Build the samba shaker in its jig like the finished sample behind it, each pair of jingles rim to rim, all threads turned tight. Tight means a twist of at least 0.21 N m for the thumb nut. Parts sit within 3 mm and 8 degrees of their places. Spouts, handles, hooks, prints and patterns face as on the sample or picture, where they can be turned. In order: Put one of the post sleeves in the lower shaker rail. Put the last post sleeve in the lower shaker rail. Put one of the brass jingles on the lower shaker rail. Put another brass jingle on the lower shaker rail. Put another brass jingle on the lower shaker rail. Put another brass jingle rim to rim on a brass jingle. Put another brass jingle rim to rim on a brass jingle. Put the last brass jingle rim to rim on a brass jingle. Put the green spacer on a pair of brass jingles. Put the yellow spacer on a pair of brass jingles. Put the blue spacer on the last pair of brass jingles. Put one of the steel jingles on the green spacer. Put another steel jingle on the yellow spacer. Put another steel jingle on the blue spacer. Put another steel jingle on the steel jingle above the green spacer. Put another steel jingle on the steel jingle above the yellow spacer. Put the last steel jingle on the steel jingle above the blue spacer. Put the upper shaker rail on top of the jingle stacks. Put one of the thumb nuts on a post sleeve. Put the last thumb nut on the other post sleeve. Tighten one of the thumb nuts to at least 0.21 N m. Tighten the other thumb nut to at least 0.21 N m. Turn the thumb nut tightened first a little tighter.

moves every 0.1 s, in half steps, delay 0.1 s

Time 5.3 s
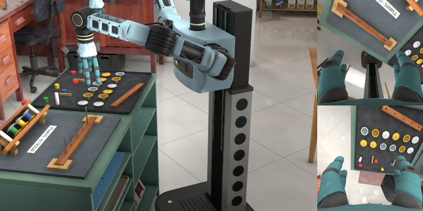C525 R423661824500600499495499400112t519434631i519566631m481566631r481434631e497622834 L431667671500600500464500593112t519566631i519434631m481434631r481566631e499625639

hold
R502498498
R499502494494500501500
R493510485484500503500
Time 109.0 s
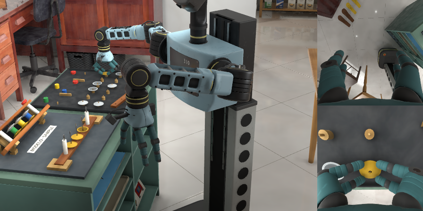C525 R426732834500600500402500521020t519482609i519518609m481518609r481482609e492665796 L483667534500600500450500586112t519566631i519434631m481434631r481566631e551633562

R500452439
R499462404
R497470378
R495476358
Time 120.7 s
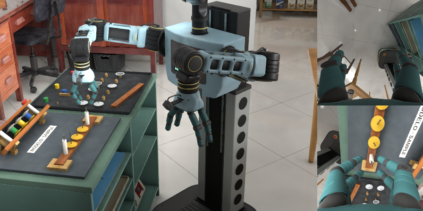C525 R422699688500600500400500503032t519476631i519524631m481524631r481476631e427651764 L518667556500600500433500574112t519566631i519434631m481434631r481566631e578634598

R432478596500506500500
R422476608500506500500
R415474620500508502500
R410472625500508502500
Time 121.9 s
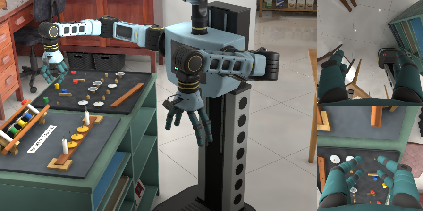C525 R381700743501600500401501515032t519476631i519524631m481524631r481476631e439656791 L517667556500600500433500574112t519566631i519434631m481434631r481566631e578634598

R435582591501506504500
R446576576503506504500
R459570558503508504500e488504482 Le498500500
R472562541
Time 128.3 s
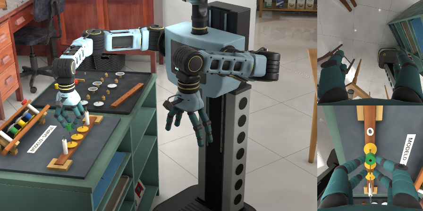C525 R413707651500600501402500521018t519484631i519518631m481514630r481486630e430652726 L518667556500600500433500574112t519566631i519434631m481434631r481566631e578634598

Rm500497499r500503499
Rr500502500
Ri500495499m500499500
Rt500503499i500496499m500501501r500499501
Rt500502499m500502501r500498501
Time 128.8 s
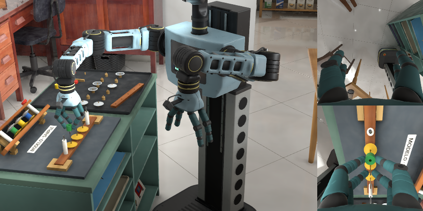C525 R413707651500600501402500521017t519484631i519517631m481511629r481489629e430652726 L518667556500600500433500574112t519566631i519434631m481434631r481566631e578634598

R499500504i500497499m500503501r500497501
hold
Rm500502500r500498500
Rt500501500
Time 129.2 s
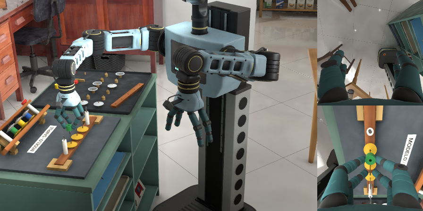C525 R413707651500600500402500521017t519484631i519518631m481513630r481487630e430652726 L518667556500600500433500574112t519566631i519434631m481434631r481566631e578634598

R501498504t500502500i500496499m500500499r500500499
Rt500503499i500494498m500497499r500503499
Rt500505499i500493498m500496499
hold
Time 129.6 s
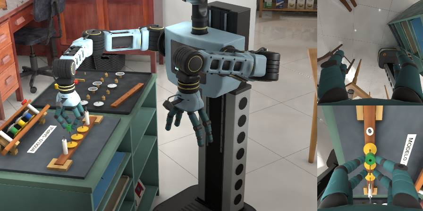C525 R413707651500600500402500521017t519484631i519517631m481513630r481487630e430652726 L518667556500600500433500574112t519566631i519434631m481434631r481566631e578634598

R503502504t500504499m500499500
R505504503t500503499i500495499r500500501
R503506504t500502499i500496499m500502501r500498501
R502508502m500503501
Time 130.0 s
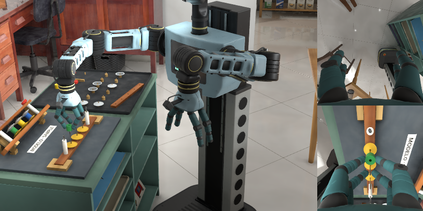C525 R413708651500600500402500521017t519484631i519517631m481510629r481489629e430653726 L518667556500600500433500574112t519566631i519434631m481434631r481566631e578634598

R500510502t500501499i500497499r500498500
R500510502r500498500
Rm500502500
Rt500503500i500496499m500500499r500501500
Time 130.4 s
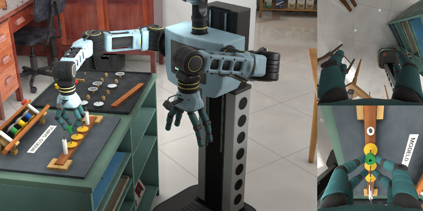C525 R413709651500600500402500521018t519484631i519518631m481513630r481487630e430653726 L518667556500600500433500574112t519566631i519434631m481434631r481566631e578634598

Rt500505499i500492498m500496499r500504499
Rt500507498i500489497m500493498r500507498
Rt500506498i500491497m500495499r500505498
R501502504t500504499i500494498m500499500r500501500
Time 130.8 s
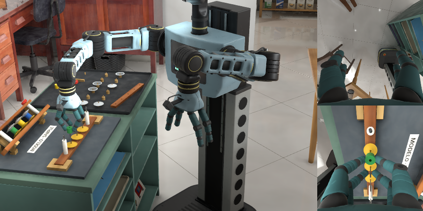C525 R413710651500600500402500521016t519484631i519517631m481511629r481489630e430654726 L518667556500600500433500574112t519566631i519434631m481434631r481566631e578634598

R501520504t500503499i500495498m500503501r500497501
R501542504t500502499i500496498m500504501r500496501
R500560502i500497499m500504501r500496501
R500562502t500501500
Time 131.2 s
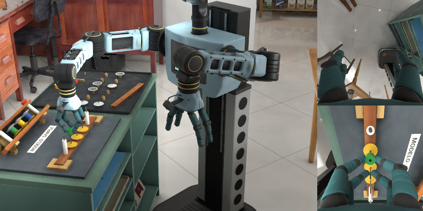C525 R413713651500600501402500521017t519484631i519517631m481510629r481490629e430655726 L518667556500600500433500574112t519566631i519434631m481434631r481566631e578634598

R502544502t500501500i500499500m500499500r500501500
R502524502t500499500i500501500
Rt500497500i500503500m500501500r500499500
Rt500495500i500505500m500504500r500496500
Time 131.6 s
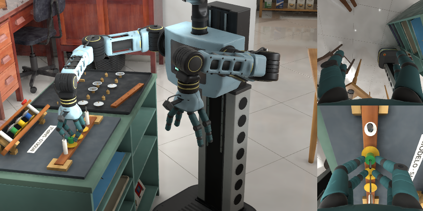C525 R413721651500600501402500521018t519483632i519518631m481511630r481488630e430659726 L518667556500600500433500574112t519566631i519434631m481434631r481566631e578634598

Rt500492500i500508500m500511501r500489501
Rt500495500i500505500m500511501r500490501
Ri500502500r500491501
hold
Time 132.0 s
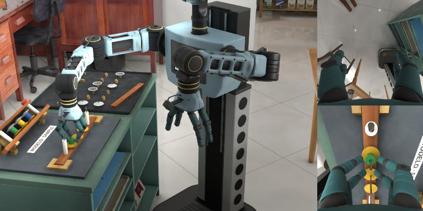C525 R413721651500600501402500521032t519476631i519524631m481519630r481481630e430659726 L518667556500600500433500574112t519566631i519434631m481434631r481566631e578634598

R501492504
R501484504m500502500
R500468502
R500448502e502476500
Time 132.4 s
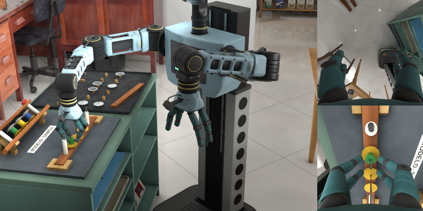C525 R413720651500600500402500521032t519476631i519524631m481523631r481477631e430659726 L518667556500600500433500574112t519566631i519434631m481434631r481566631e578634598

R498430511500502500500e500466508
R494414528500504500500e495460524
R484416561500508500500e487466556
R474430601500508500500e480472592
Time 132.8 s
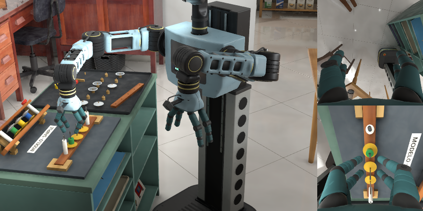C525 R413710653500600500402500522032t519476631i519524631m481524631r481477631e429654728 L518667556500600500433500574112t519566631i519434631m481434631r481566631e578634598

R465448636500510500500e481482623
R459462658502512498500e488492637
R457468664502512498500e498500637
R457470666502512498500e510504635
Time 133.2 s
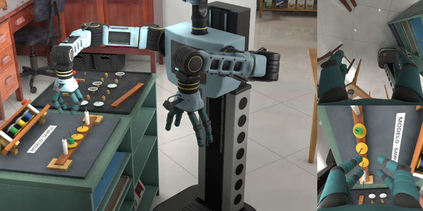C525 R408700672499600499404500527032t519476631i519524631m481524631r481476631e426650747 L518667556500600500433500574112t519566631i519434631m481434631r481566631e578634598

R457470666502512500500e521506629
R457472668502512500500e532506626
R457474668502512500500
R457476668502512500500
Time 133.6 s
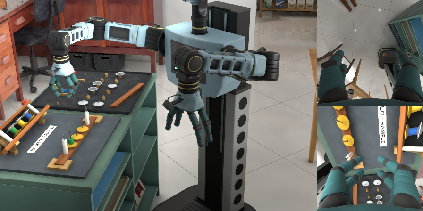C525 R400695699500600499406500534032t519476631i519524631m481524631r481476631e429650770 L518667556500600500433500574112t519566631i519434631m481434631r481566631e578634598

R457490666502512500500
R458512664502512500500
R458534662502512500500
R458548662504512499500
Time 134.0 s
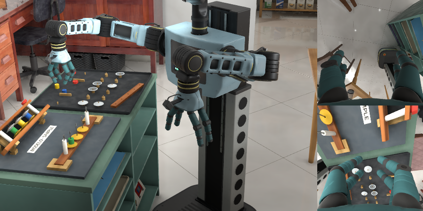C525 R393693727500600499408500540032t519476631i519524631m481524631r481476631e437654788 L518667556500600500433500574112t519566631i519434631m481434631r481566631e578634598

R458554662504512499500
R458554662502512502500
R460556662502512502500
R460556662502512502500
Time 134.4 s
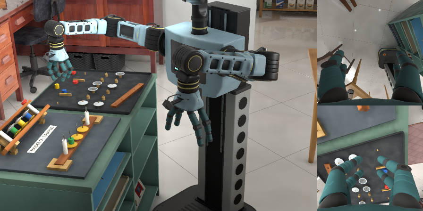C525 R385701753501600499411501546032t519476631i519524631m481524631r481476631e446658799 L517667556500600500433500574112t519566631i519434631m481434631r481566631e578634598

R460556660502512500500
R462554659502512502500e512508508
R463554649502512502500e504506501
R467552636502512502500e492504493
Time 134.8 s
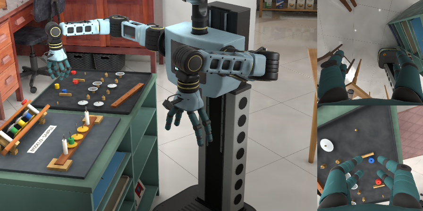C525 R378710779501600499415501552032t519476631i519524631m481524631r481476631e451659803 L517667556500600500433500574112t519566631i519434631m481434631r481566631e578634598

R474552612502512502500e485502487
R481552586502512502500
R487548556503512504500
R494540532
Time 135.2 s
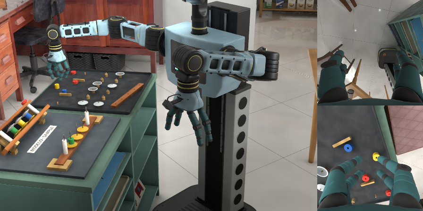C525 R373719799501600499419502558032t519476631i519524631m481524631r481476631e449660802 L517667557500600500433500574112t519566631i519434631m481434631r481566631e578634598

R499528515502506502500
R501514506
hold
hold
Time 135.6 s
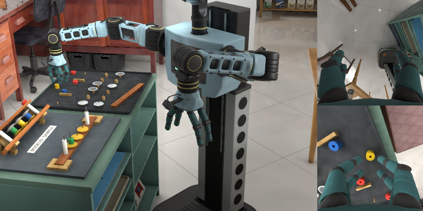C525 R372725803500600500421501561032t519476631i519524631m481524631r481476631e448660800 L517667556500600500433500574112t519566631i519434631m481434631r481566631e578634598

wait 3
R504498497
hold
R504498497
hold
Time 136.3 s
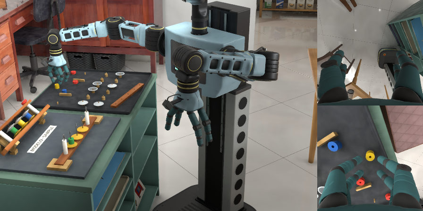C525 R372725803500600500421500562032t519476631i519524631m481524631r481476631e448660801 L517667556500600500433500574112t519566631i519434631m481434631r481566631e578634598

hold
R502506500
R502514502
R502522502
R502522502t500506499i500494499m500496500r500505500
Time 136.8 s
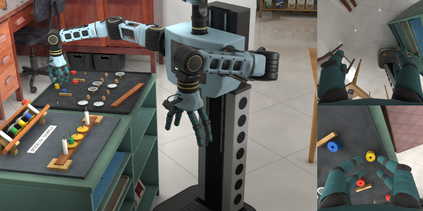C525 R372726803500600500421500561032t519476631i519524631m481524631r481476631e448660800 L517667556500600500433500574112t519566631i519434631m481434631r481566631e578634598

R502518502
R502510500t500506500i500494500m500496500
R502504500t500505500i500495500m500496500r500505500
Rm500496500
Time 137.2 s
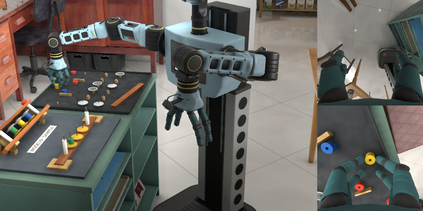C525 R372730803500600500421500561022t519481631i519519631m481521631r481481631e447660800 L517667556500600500433500574112t519566631i519434631m481434631r481566631e578634598

Rm500496500
Ri500497499m500498499r500502499
Rt500505498i500492497m500494498r500506498
Rt500508497i500487495m500490496r500511496
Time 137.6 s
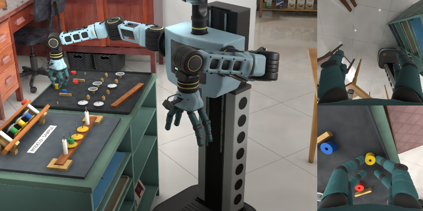C525 R372730803500600500421500561018t519483631i519518631m481517631r481484631e447660800 L517667556500600500433500574112t519566631i519434631m481434631r481566631e578634598

Rt500509497i500487495
Ri500486495m500492497r500508497
R502494500t500509497m500496499
R502488500t500508498i500487496m500499500r500502500
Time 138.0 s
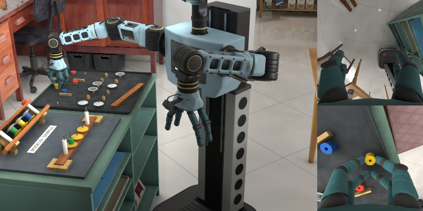C525 R372730803500600500421500562015t519485631i519517631m481508627r481493627e447660800 L517667556500600500433500574112t519566631i519434631m481434631r481566631e578634598

R504476497500498500500t500507497i500489496r500500501
R505464495500496500500t500506498i500490497m500501501r500499501
R508454480500494500500t500505498i500491497m500503501r500497500
R516454458500492500500t500504499i500493498m500504502r500496501
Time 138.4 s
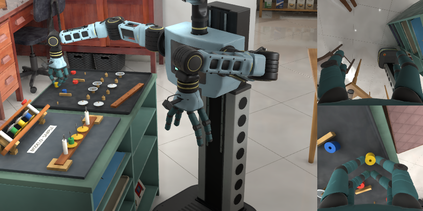C525 R372727803500600500421500561016t519485631i519517631m481508628r481493628e448660800 L517667556500600500433500574112t519566631i519434631m481434631r481566631e578634598

R525458432500488500500t500503499m500504501r500496501
R532464408500488500500t500504499r500498501
R538470388500488500500t500505498i500491497m500501500
R545472370500488500500t500506498m500498499r500502499
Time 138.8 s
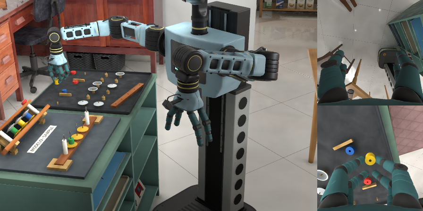C525 R375720793500600500417500556016t519484631i519517631m481512629r481490629e451660803 L517667556500600500433500574112t519566631i519434631m481434631r481566631e578634598

R548472357500488500500i500490497m500497499r500503499e497502496
R553470350498488498500t500507498i500489496m500496499r500504499e489502488
R553470344498488498500i500488496
R555470342498488498500i500489496r500501499
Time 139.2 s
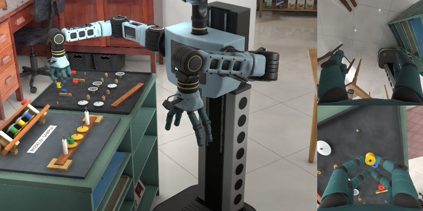C525 R382715770499600501414499550016t519484631i519517631m481510628r481492628e452660804 L517667556500600500433500574112t519566631i519434631m481434631r481566631e578634598

R555470340498488498500t500505498i500490497m500501500r500499500
R555470342498488498500t500504499i500492498m500503501r500497501
R555470342498488498500i500494498m500504501r500496501
R555470342500488498500t500503499m500504501e442480426
